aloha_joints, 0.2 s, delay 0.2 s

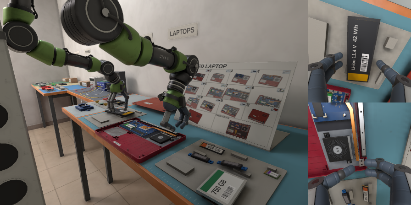R joints -3 -5 82 2 -111 2, 364 -200 838, 10 2 -99, 99 1 11, 18, tips 0 -18 129, 12 18 130, -12 17 131. L joints 2 -20 95 -9 -37 -165, 372 239 843, -2 -1 -100, 98 19 -2, 79, tips 0 49 146, 12 -47 147, -12 -48 147. Torso joints 816. Base. Camera -71 -600 1089, 62 75 -24, 76 -65 -5
[0.031, -0.354, 1.662, -0.160, -0.642, -2.886, 0.63, 0.000, 0.049, 0.146, 0.012, -0.047, 0.147, -0.012, -0.048, 0.147, -0.056, -0.085, 1.429, 0.038, -1.934, 0.039, 0.15, 0.000, -0.018, 0.129, 0.012, 0.018, 0.130, -0.012, 0.017, 0.131, 0.816, 0.000, 0.000, 0.000]

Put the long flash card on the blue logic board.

[0.031, -0.354, 1.662, -0.161, -0.642, -2.885, 0.63, 0.000, 0.049, 0.146, 0.012, -0.048, 0.147, -0.012, -0.048, 0.147, 0.230, 0.020, 1.291, -0.158, -1.942, -0.252, 0.15, 0.000, -0.018, 0.129, 0.012, 0.018, 0.130, -0.012, 0.018, 0.130, 0.816, 0.000, 0.000, 0.000]
